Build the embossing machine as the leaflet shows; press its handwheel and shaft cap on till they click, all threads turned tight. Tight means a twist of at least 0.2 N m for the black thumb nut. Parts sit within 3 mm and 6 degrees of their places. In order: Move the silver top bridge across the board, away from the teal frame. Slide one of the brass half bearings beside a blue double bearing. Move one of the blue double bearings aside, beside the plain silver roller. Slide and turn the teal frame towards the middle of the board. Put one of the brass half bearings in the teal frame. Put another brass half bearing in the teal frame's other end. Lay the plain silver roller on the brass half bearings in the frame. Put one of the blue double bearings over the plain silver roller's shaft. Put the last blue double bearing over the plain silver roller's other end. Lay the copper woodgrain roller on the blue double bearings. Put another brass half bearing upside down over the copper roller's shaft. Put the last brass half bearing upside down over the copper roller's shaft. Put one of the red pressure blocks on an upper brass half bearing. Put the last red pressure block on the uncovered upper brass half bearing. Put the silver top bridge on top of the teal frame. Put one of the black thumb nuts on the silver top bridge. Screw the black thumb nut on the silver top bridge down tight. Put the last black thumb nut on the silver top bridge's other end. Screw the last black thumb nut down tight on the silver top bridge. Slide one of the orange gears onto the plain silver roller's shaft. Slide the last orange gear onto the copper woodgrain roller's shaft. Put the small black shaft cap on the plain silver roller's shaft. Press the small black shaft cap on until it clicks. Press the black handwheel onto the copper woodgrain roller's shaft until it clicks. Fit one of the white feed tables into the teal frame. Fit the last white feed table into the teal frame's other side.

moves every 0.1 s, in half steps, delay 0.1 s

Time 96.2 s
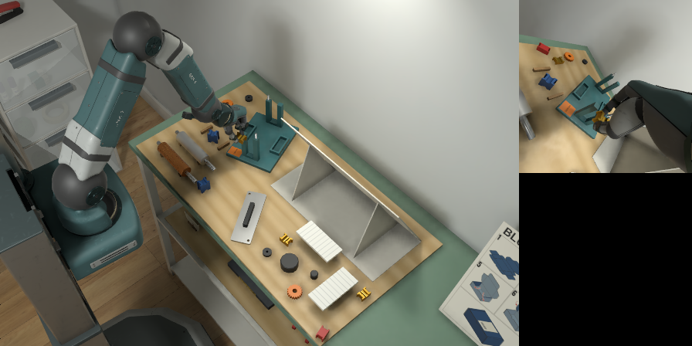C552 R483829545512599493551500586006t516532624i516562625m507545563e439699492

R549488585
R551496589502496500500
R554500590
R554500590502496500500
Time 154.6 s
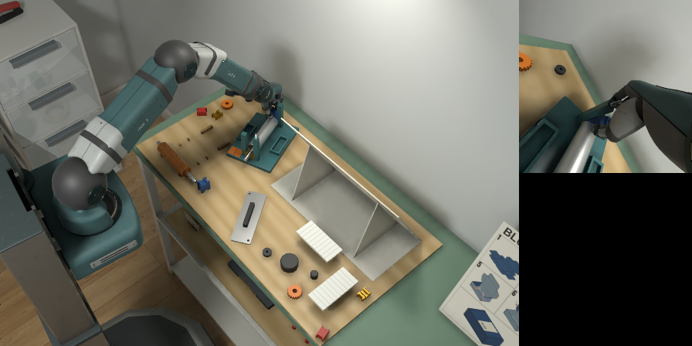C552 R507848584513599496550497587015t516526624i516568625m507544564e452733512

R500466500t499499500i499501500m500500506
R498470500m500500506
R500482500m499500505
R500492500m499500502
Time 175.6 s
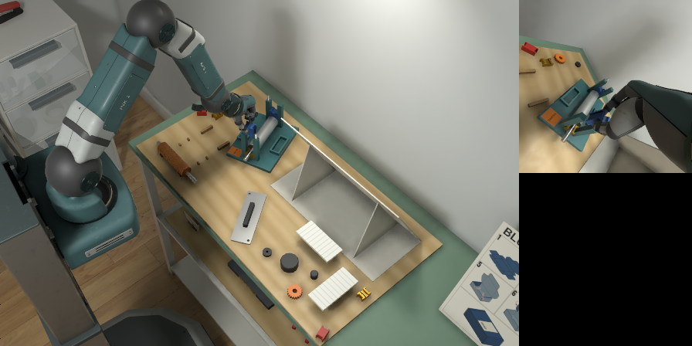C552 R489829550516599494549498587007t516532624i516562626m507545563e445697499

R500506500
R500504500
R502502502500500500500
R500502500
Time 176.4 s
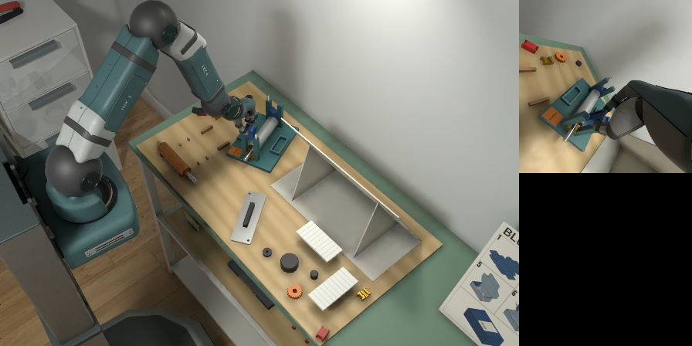C552 R489831550516599494549497587007t516532624i516562626m507545563e446698500

R502502502
hold
R500504500
R500504498
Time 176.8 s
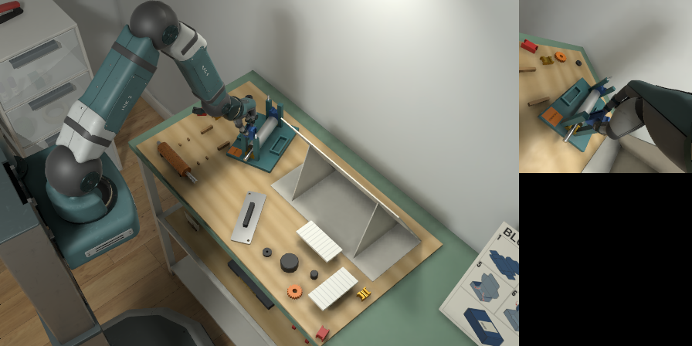C552 R489831550516599494549497587007t516532624i516562626m507545563e446698500

hold
hold
hold
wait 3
R500514500
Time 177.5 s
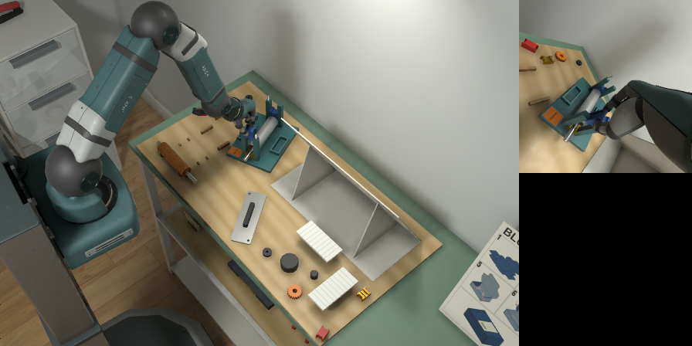C552 R489832550516599494549497587007t516532624i516562626m507545563e447699500

R500530500
R500544500
R500550500
R500552500
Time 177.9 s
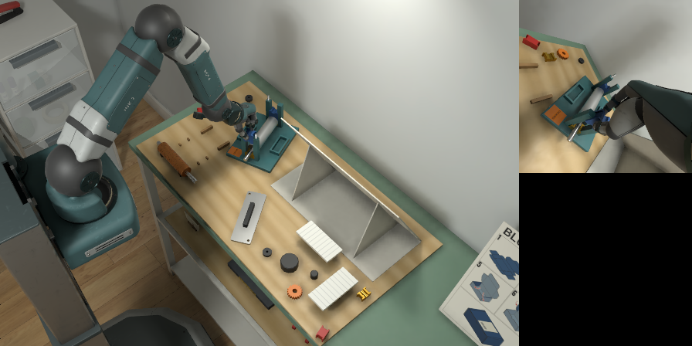C552 R489837550516599494549497587007t517532624i516562626m507545563e449703503

R500548498
R500538498
R500526498
R500512500
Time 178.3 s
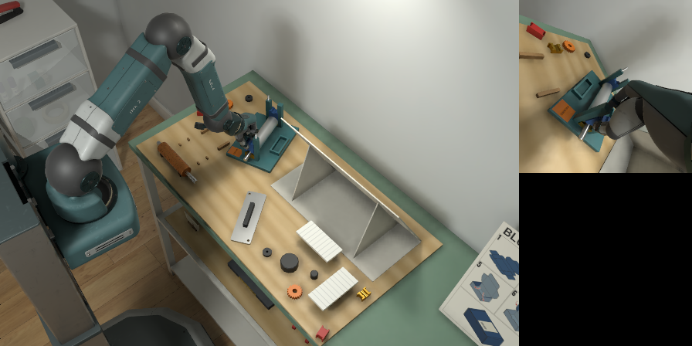C552 R489847550516599494549497587007t517532624i516562626m507545563e452711506

R500504500
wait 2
Rt501507498i501492497
Rt500501500i500499500
Rt500498500i500502500
Rt500496500i500504500
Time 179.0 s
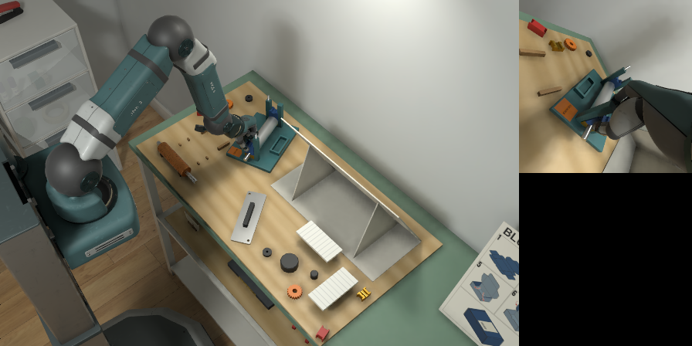C552 R489848550516599494549497587008t517531624i516563626m507545563e452713507

Rt500494500i500506500m500499503
Rt499495500i499505500m500499506
Rt499498500m500500506
Ri499500500m500500506
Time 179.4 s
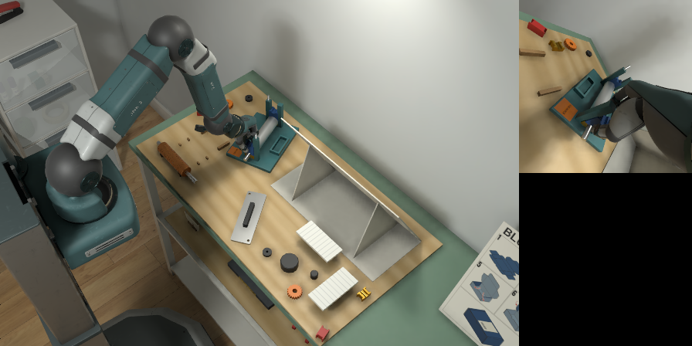C552 R489848550516599494549497587016t516525624i516569626m507544567e452713507

Rt499500500m500500502
Rm500500502
Rm500500502
hold
Rm499500502
R502490500m499500502
R502474500m500500502
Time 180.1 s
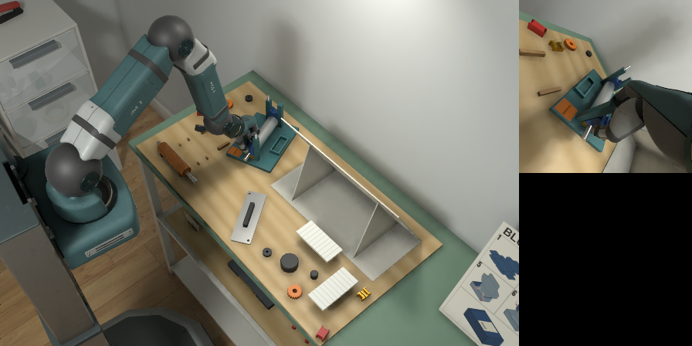C552 R489848550516599494549497587016t515525624i515569626m506543573e452713507

R500456500
R498442498
R494438499500502502500
R486442498501504506500
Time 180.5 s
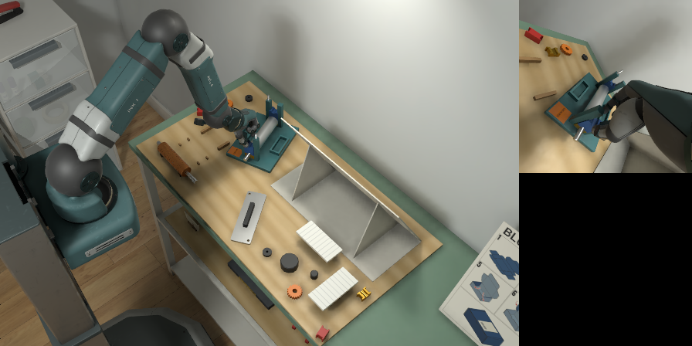C552 R489840550516599494549497587016t515525624i515569626m506543574e450705504

R473452498500506510500
R457466497501510516500
R441480498500514522500t500491500i500508499
R429492498500518526500
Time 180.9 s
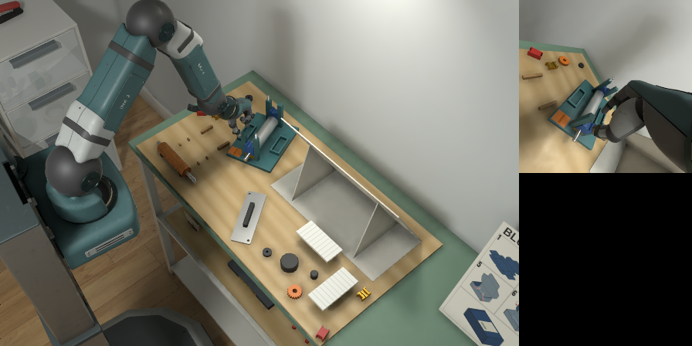C552 R483830550509599494553500585016t515525624i515569626m507543574e444696500

R418498497499520529500t500493500i500507500
R415500498499520529500
R413504498496520527500
R413512498496520525500
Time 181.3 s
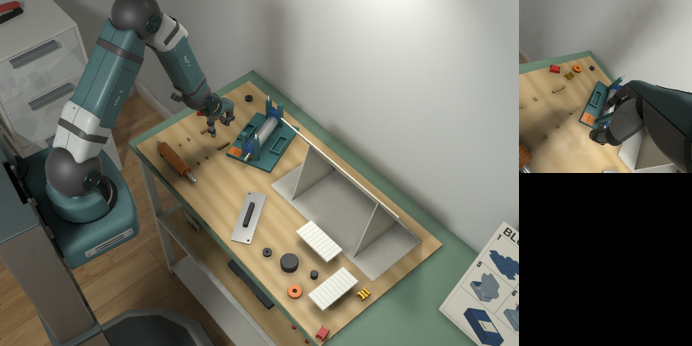C552 R466829549489599494563511577029t515517624i515577625m506543574e437692500

R416524498494518523500
R420540497493518521500
R427554500493516519500
R433562501493514517500
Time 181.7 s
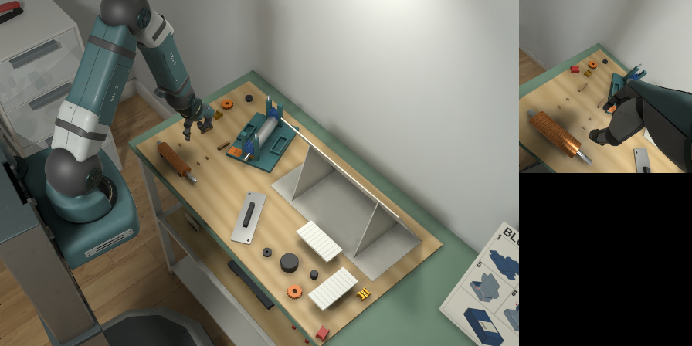C552 R448834548471596493570526567029t515516624i515578626m506543574e432693505

R441562500492512513500
R451554498494510511500
R467538499497506507500
R486516500
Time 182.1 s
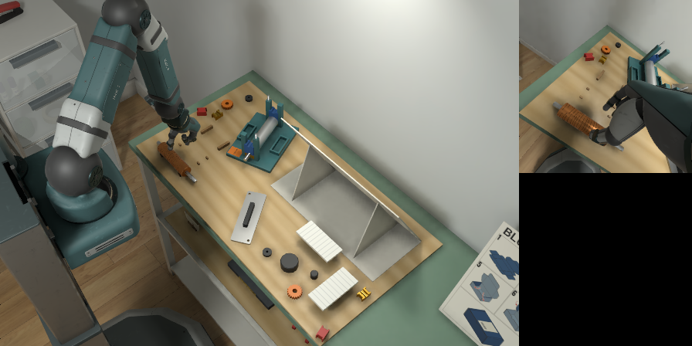C552 R436846548461592492573536558029t515516624i515578626m506543574e429702514

R496504499
hold
hold
hold
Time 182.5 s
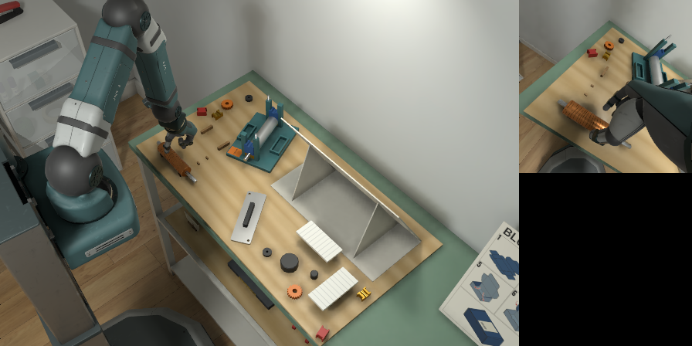C552 R434848548460591492573537558029t515516624i515578626m506543574e429704516

R496516501
R494532499
R492544499
R492546499500498500500
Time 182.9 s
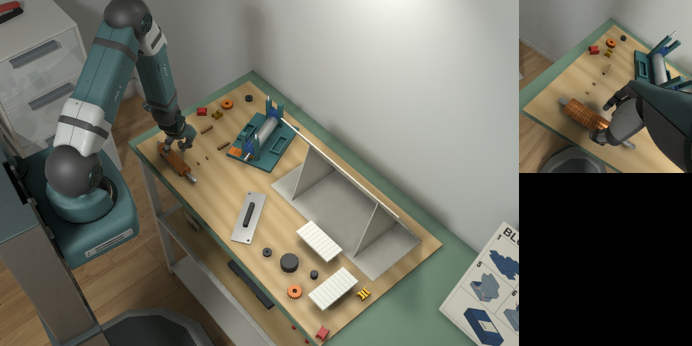C552 R433853548460591492573537558029t515516624i515578626m506543574e429707517

R492538499
R494528499500498500500
R496516501
hold
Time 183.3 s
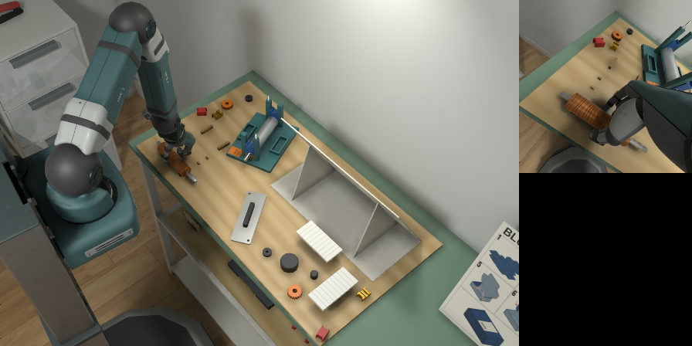C552 R431860548460591491572538559029t515516624i515578626m506543574e429714521

hold
Rt500506500i500495500
hold
Rt500505500i500494500
Rt500504500i500494500
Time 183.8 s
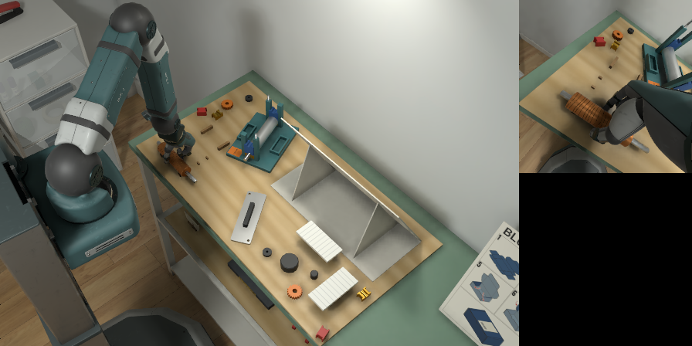C552 R431860548460591491572538559023t515520624i515574626m506543574e429715522

Rt500504500i500494500
Rt500504500i500499500
R500500498t500507499i501490498m500500499
Rt502524493i504473491m500500497
Rt504538484i507459481
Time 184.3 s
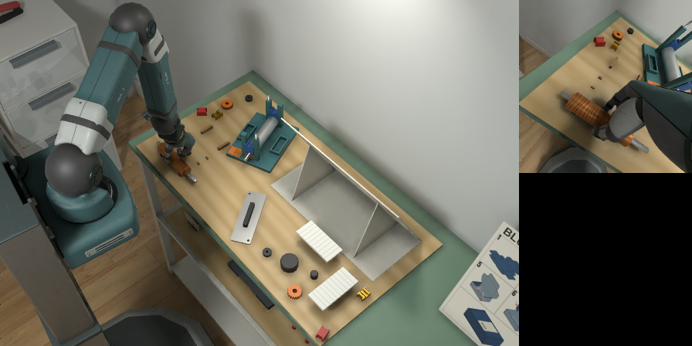C552 R431860548460591491572537559017t515525624i515570626m507543573e429715522

Rt505542480i508456477m500500497
Rt505543480i508456477m500500497
Rm500500497
Rm500500497
Rm500500497
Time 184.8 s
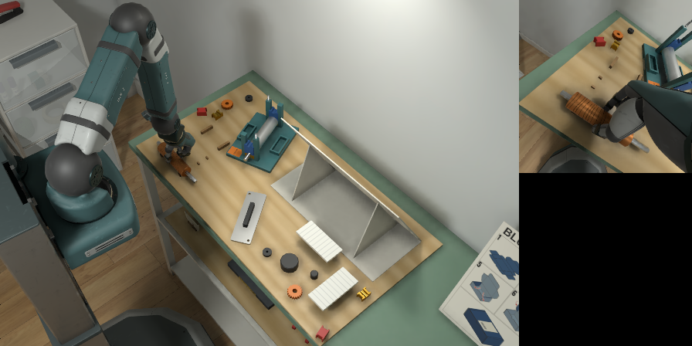C552 R431860548460591491572538559015t515526624i515570625m507544569e429715522

hold
R502498500m500500497
R502488500
R502474500
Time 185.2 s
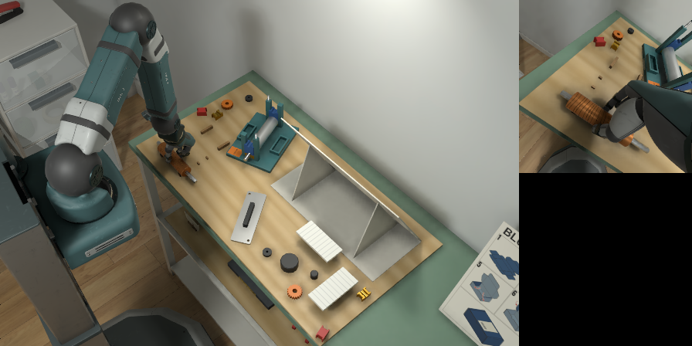C552 R431860548460591491572538559015t515526624i515570625m507544566e429715522

R502458500m500501498
R504444501500502500500
R509434507500504500500
R514426512500506502500
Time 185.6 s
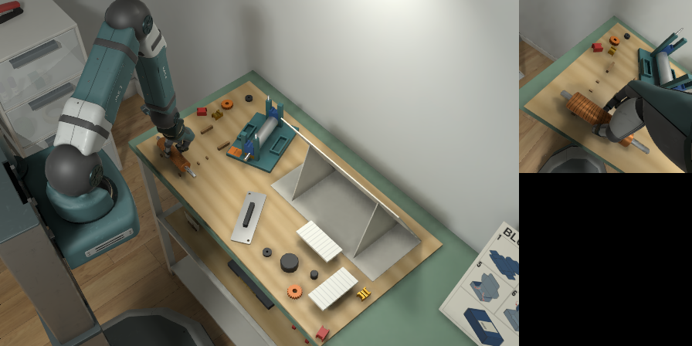C552 R431853548460591491572538558016t515526624i515569625m507544563e428708518

R521418517498510502500
R530412521498512502500
R538416524499516504500
R545426529499520504500
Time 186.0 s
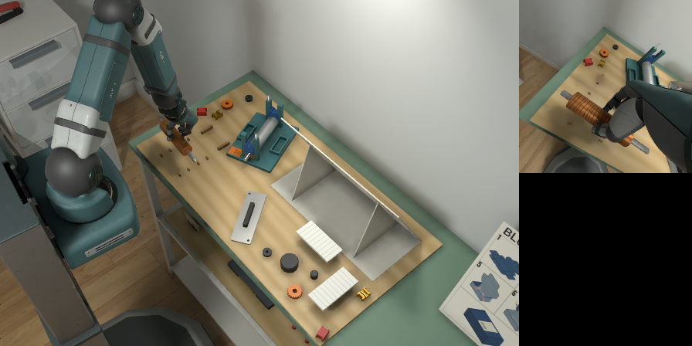C552 R436836551458590494575539554016t515526624i515569625m507545563e427695509

R556446533499524504500
R567464536499528506500
R577482538499532506500
R584494539499534506500
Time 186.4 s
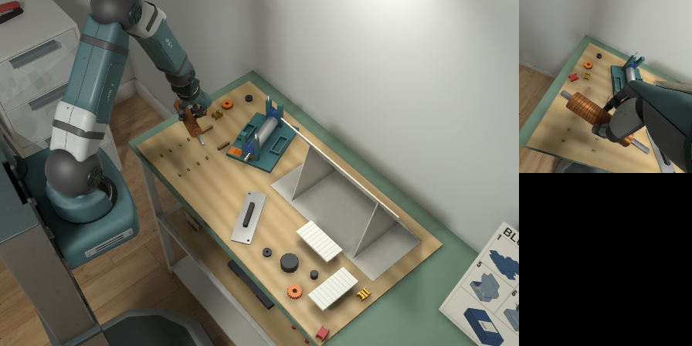C552 R447825558454589500582542540016t515526624i515570625m507545563e429690504

R585500538501534506500
R585498538501534506500
R583498533499532506500
R579498523499532506500
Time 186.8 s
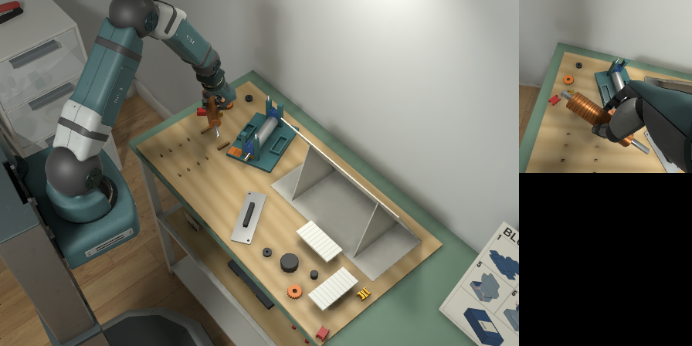C552 R464824567451586512587547518016t515526624i515570625m507545563e436696506

R573500512501534506500
R565498501501534506500
R562498494499534506500
R559498488499534506500
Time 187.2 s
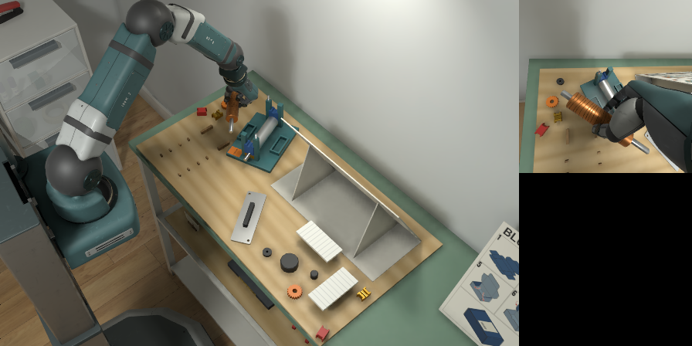C552 R479824571451584524586551497016t515526624i515570625m507545563e443702506

R559500486501534506500
R556504485501534506500
R550514484499532506500
R544522485499530506500
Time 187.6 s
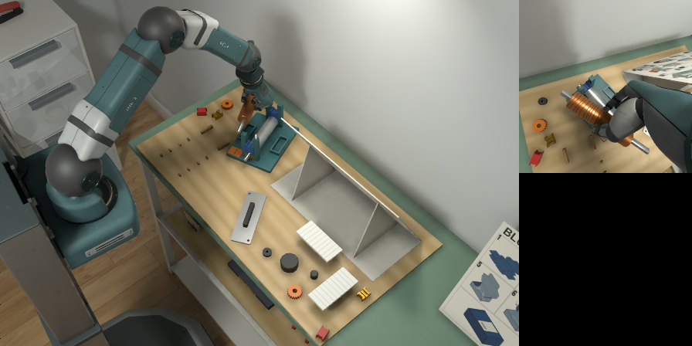C552 R492825569454582535580555476016t515526624i515570625m507545563e449706505

R532528487501524504500
R522528486500516502500
R511522490500508502500
R503514495
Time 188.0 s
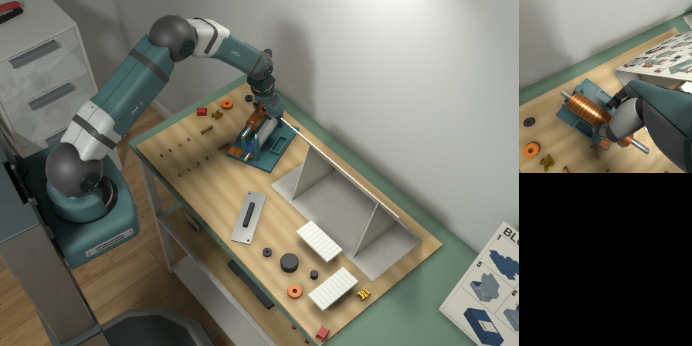C552 R499831567459580543573557462016t515526624i515570625m507545563e453712505

R502504500
hold
R500498498500500500500
R500498498
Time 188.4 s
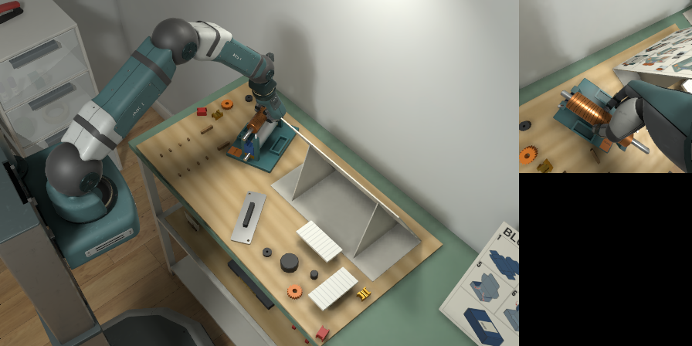C552 R499833566459580543572558461016t515526624i515570625m507545563e454713505

hold
Rt504542480i509455477
hold
hold
R500506500
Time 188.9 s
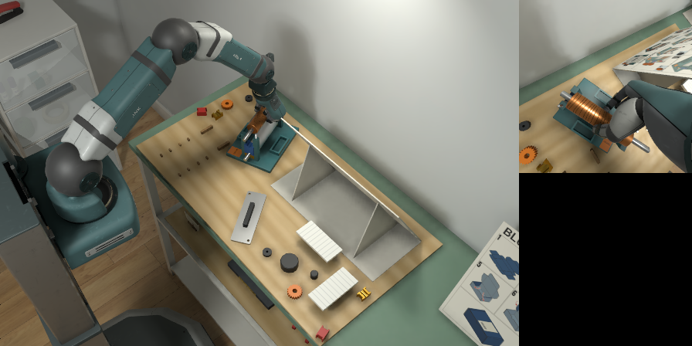C552 R499833566459580543572558461016t514526624i515570625m507545563e454713505

R500516500
R498526500502498500500
R498530500
R500530498
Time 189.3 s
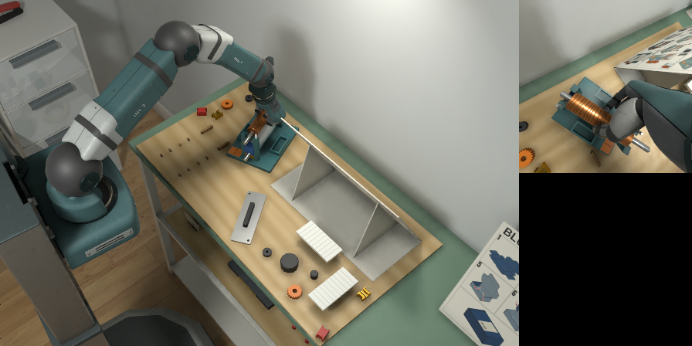C552 R499837566459580543572557462016t514526624i515570625m507545563e455716506

R500528498500500500500
R500524500
R500520500
R502514498
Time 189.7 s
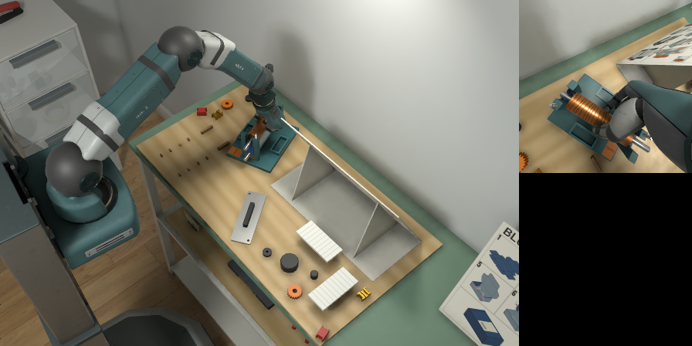C552 R499843566459580543573557462016t514526624i515570625m507545563e456720508

R500512498
hold
hold
hold
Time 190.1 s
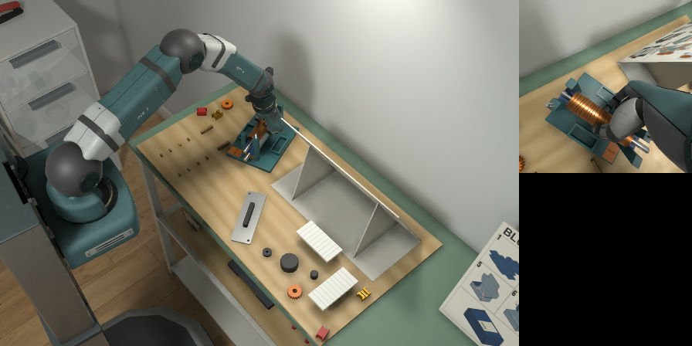C552 R499846566459580543572557462016t514526624i514570625m507545563e457723508

hold
R500498500t502523493i504475492
Rt500501500i500499500
Rt500498500i500502500
R500500498t500496500i500504500
R500500498t500489499i500509499m500499503
Rt501490500i501509500m500500506
Rt501494500i501503500m500500506
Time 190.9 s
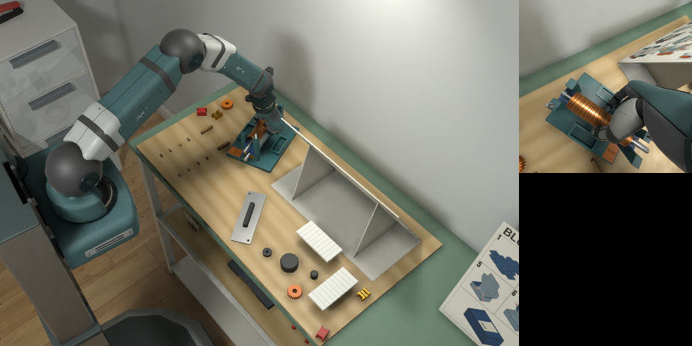C552 R499846566459580543573557462024t514521624i514575625m507544564e457723508

Rt501499500m500500506
Ri500497500m500499505
Rt500501500m500499504
hold
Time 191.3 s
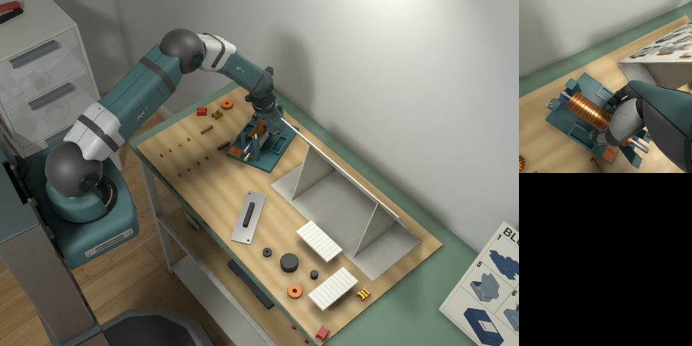C552 R499846566459580543573557462031t515515624i515579626m507544572e457722508

hold
R505490495t500505500i500495500
R511478490
R512462486i500495500
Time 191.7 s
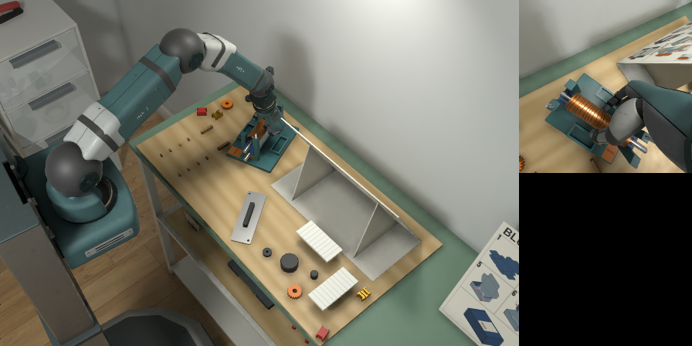C552 R500844566459580543573557462026t515518624i515575626m507543574e457722508

R512450486t500500501i500499500
R509440492500498498500t500508499i501491498m500500499
R503438495500494498500t500503500i500499500m499501501
R496446503501488496500t500509498i501491498m500501499
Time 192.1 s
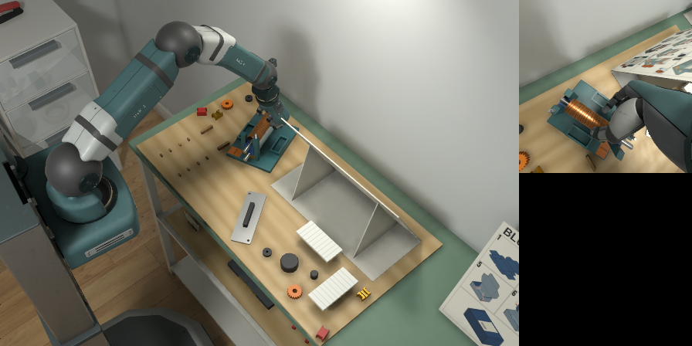C552 R502834563459581543573557463018t515523624i515568625m507543573e456715504

R491460508501484496500t500498501i500503501m500500501
R486482512501476494500t500498501
R484498515502470489500t500496501
R483510517502466488500
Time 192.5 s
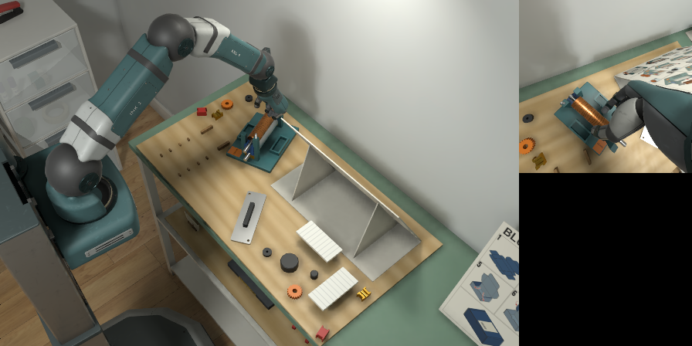C552 R500827565457582538580554474018t515523625i516570626m506543574e453709503

R481512517502466488500
R479512518502466488500
R479512518502466488500
R480512515502466488500
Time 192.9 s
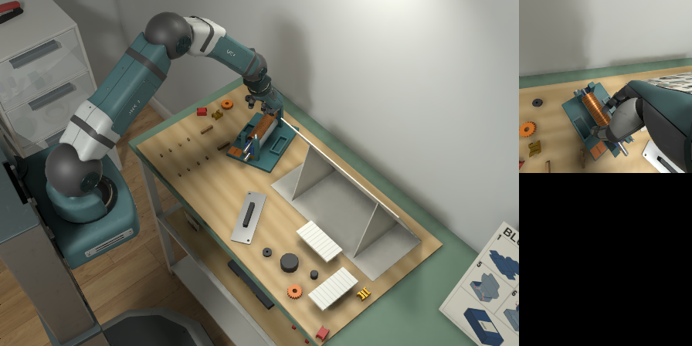C552 R496829568456585528588546497020t515522625i516571626m506543574e452709505

R480512515502466486500
R479510518502466486500
R479510518502466486500
R479510518502466486500
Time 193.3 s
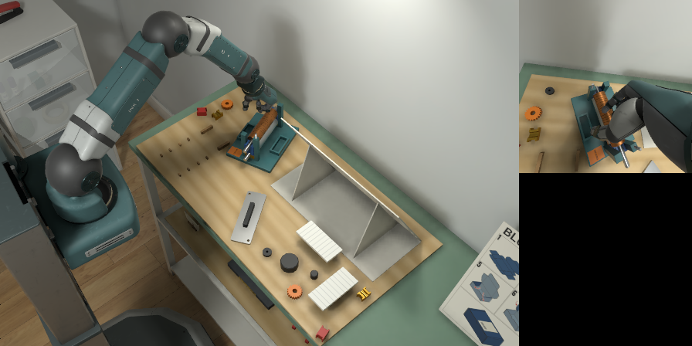C552 R492832571459589518591537520020t515522625i516571626m506543574e450710507

R479512518501466484500
R479512518501466484500
R477512518501468484500
R476512516501468484500
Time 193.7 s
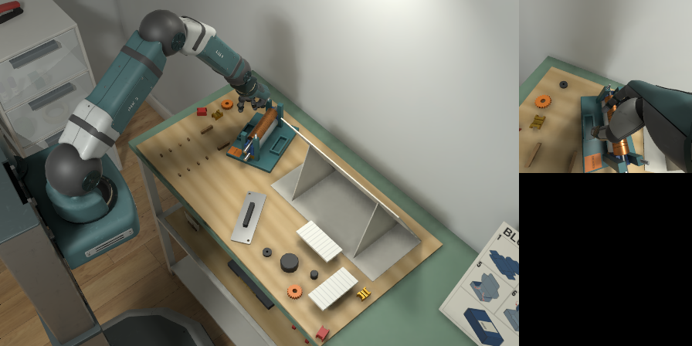C552 R488835575467594509587527542020t515522625i516571626m506543574e448711509

R476512516499466484500
R476512516499466482500
R476510516501468482500
R476510516501468482500
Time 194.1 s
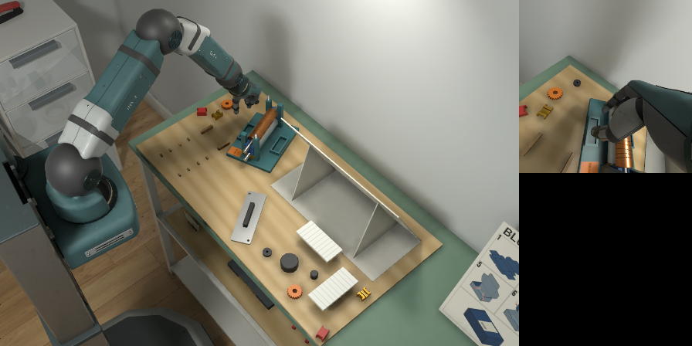C552 R484837578477597502576516563020t515522625i516571626m506543574e445712511

R476512516499468482500
R476512516499468482500
R476512516501468482500
R476512516501468480500
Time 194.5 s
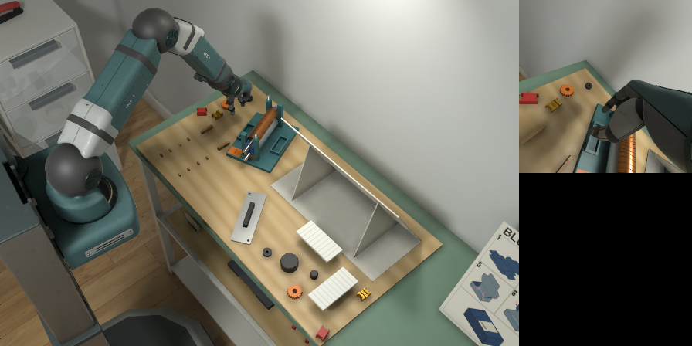C552 R479840581491600498561507579020t515522625i516571626m506543574e443713514

R474512514501468480500
R474514514501470480500
R476514514501470480500
R476512516501470480500
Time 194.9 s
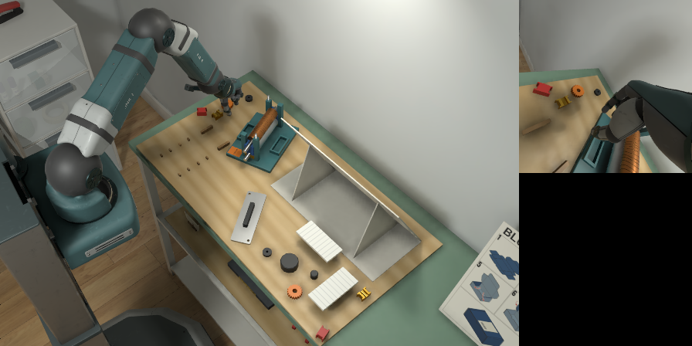C552 R475843584506600498542499591020t515522625i516571626m506543574e440715517

R476512514500470478500
R476514514500470478500
R476514514500470478500
R476512512500472478500
